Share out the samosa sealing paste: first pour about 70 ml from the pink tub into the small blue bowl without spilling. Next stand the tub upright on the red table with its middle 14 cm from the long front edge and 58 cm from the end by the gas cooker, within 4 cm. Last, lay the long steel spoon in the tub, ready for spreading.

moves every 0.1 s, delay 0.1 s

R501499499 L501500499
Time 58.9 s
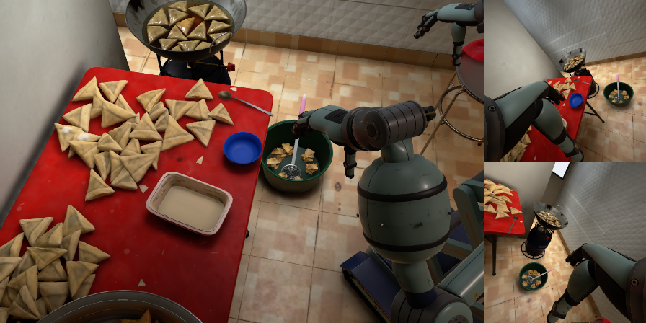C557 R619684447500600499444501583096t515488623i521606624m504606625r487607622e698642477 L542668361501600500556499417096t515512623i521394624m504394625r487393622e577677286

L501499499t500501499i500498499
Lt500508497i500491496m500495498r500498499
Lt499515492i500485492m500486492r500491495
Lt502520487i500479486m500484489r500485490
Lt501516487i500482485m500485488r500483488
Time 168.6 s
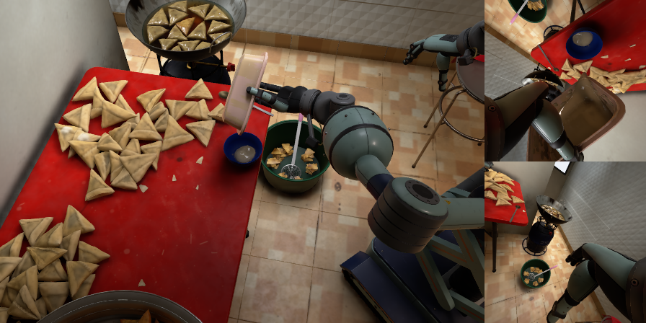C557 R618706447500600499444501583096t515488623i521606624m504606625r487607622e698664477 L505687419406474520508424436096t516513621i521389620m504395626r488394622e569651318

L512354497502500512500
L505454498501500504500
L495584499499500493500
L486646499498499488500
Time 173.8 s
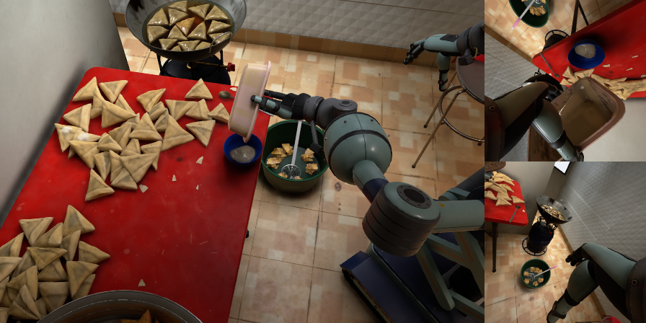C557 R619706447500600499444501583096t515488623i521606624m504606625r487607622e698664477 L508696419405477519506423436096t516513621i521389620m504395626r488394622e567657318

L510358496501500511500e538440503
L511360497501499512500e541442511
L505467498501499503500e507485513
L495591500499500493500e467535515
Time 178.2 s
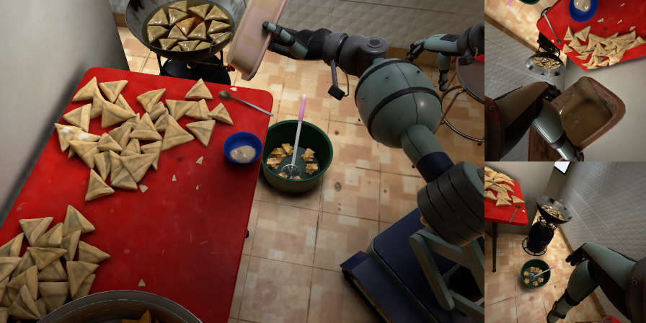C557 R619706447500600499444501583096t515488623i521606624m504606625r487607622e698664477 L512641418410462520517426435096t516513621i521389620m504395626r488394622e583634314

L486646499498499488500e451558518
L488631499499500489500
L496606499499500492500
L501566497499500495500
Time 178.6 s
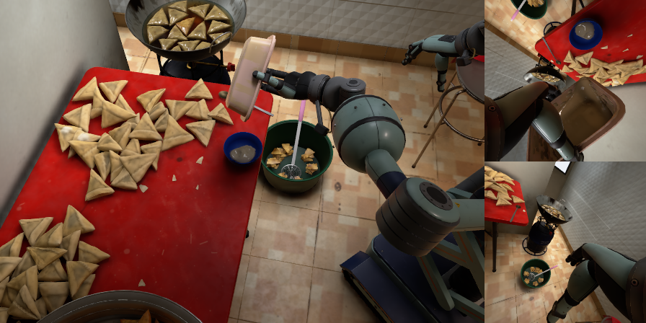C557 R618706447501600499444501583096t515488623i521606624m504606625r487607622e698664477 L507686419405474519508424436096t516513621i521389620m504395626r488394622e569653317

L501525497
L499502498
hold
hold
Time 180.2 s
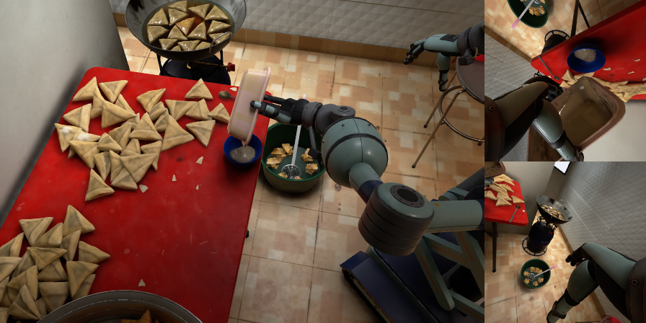C557 R619706447500600499444501583096t515488623i521606624m504606625r487607622e698664477 L509703419406473520508424435096t516513621i521389620m504395626r488394622e564661320

L522491495506502529500
L521448497505501527500
L518402497504500525500
L513406495503500519500
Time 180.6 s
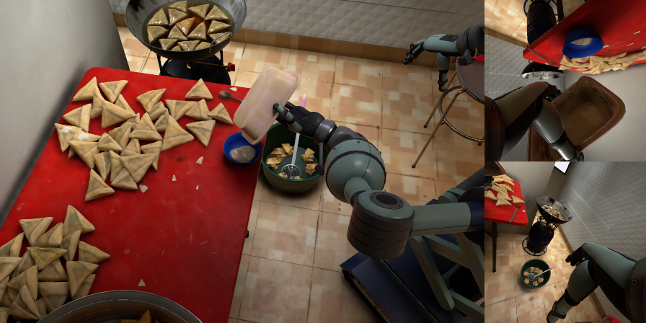C557 R619706447500600499444501583096t515488623i521606624m504606625r487607622e698664477 L517696417424438518534439428096t516513621i521389620m504395626r488394622e562668321

L502494496500500501500
L489581499497500485500
L488577500497500486500e490505535
L501485498500500503500
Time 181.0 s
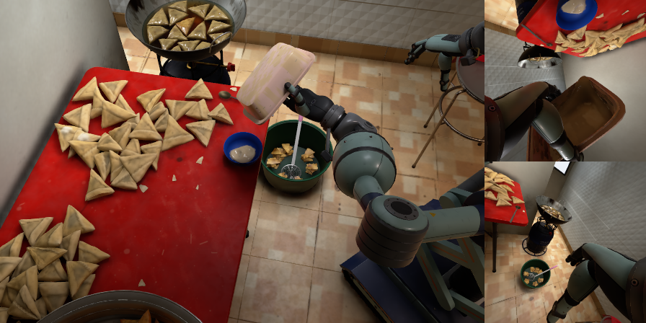C557 R619706447500600499444501583096t515488623i521606624m504606625r487607622e698664477 L519689417427434517537441428096t516513621i521389620m504395626r488394622e563667319

L513404496503500518500
L511436495502500511500t497479503i500509503m500518501
L497533497499500493500
L485600501497500481500
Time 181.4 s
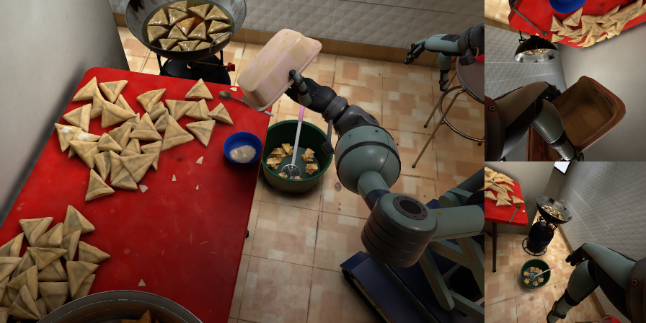C557 R620705447500600499444500583096t515488623i521606624m504606625r487607622e698664477 L522672416435426516542447427096t516513621i521389620m504395626r488394622e565662316

L492545500499499492500
L508446497501500511500
L516399495503500519500
L506473495501500504500
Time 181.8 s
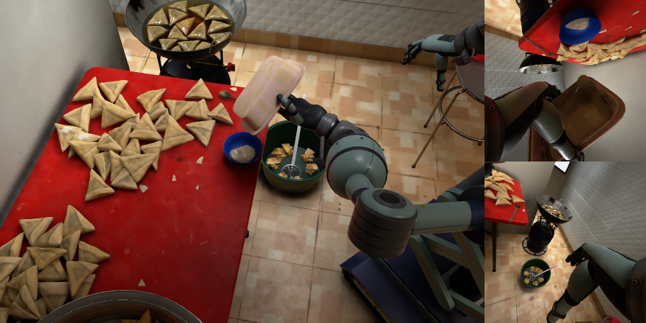C557 R618706448501600499444501583096t515488623i521606624m504606625r487607622e698664477 L518686417429432517538442428096t517513621i521389620m504395626r488394622e563665319

L490567500498500487500
L485590501497500483500
L499505499500500500500
L513415496502500516500
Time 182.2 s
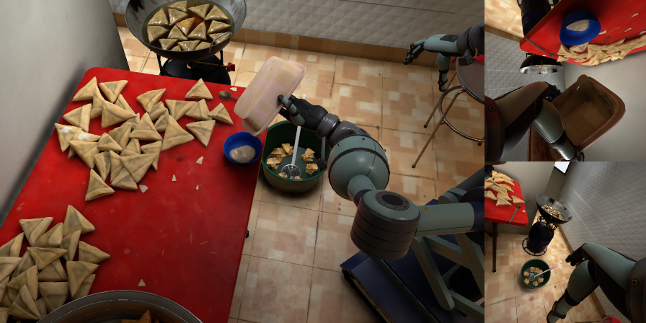C557 R618706447500600499444501583096t515488623i521606624m504606625r487607622e698664477 L517696417424437518534439428096t516513621i521389620m504395626r488394622e562667322

L513420494502500514500
L500514496500500497500
L486595501497500482500
L490562501498500489500t495479503
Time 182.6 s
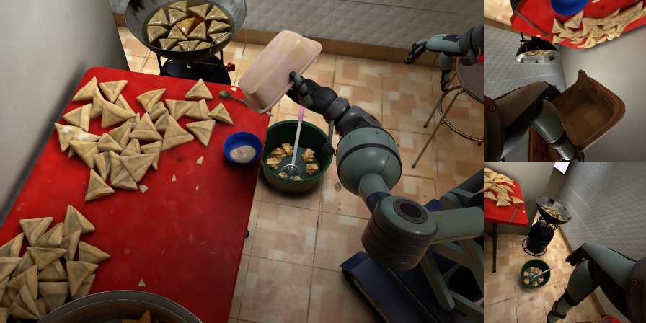C557 R620705446500600499444500583096t515488623i521606624m504606625r487607622e698664477 L521678416432429516540445427096t517513621i521389620m504395626r488394622e564664317

L505464497501500507500e504484505
L515398494503500519500e512471490
L509454495501499508500e504486503
L493552499498499490500e490509526
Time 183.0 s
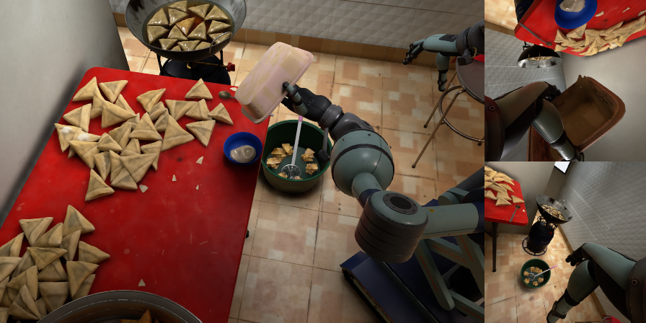C557 R619706447500600499444501583096t515488623i521606624m504606625r487607622e698664477 L521676417434427517541446427096t516513621i521389620m504395626r488394622e565662317

L485599502497500482500e485518537
L495525499499500496500
L510429496502500513500
L515407494503500517500
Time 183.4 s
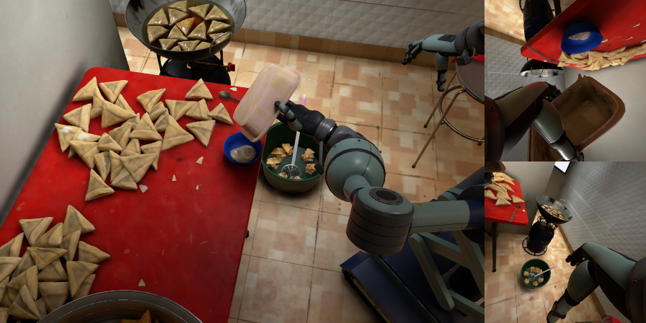C557 R618707448501600499444501583096t515488623i521606624m504606625r487607622e698664477 L517696417425436518535439429096t516513621i521389620m504395626r488394622e562666322

L503493496500500501500
L488582501497500484500
L488578501498500485500
L502485498501500503500
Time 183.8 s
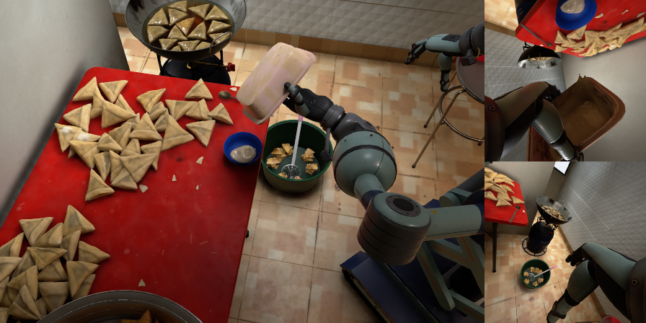C557 R619706447500600499444501583096t515488623i521606624m504606625r487607622e698664477 L519689417427434517536441428096t516513621i521389620m504395626r488394622e563665320

L514403495503500518500
L511436494502500512500
L496534497499500494500
L485601502496500481500
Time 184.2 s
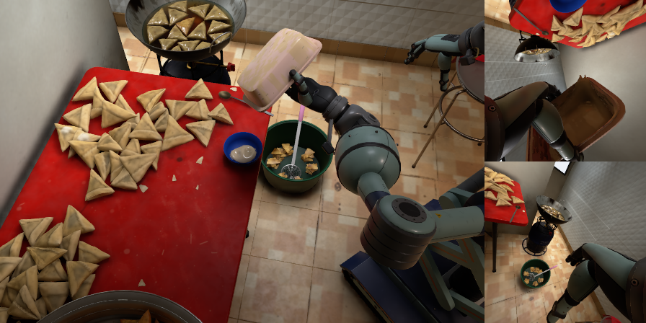C557 R620705446500600499444500583096t515488623i521606624m504606625r487607622e698664477 L522672416435426516542447426096t516513621i521389620m504395626r488394622e565663316

L493545500498500492500
L508445497501500511500
L515399494503500518500e512471490
L506473495501500504500e502487508
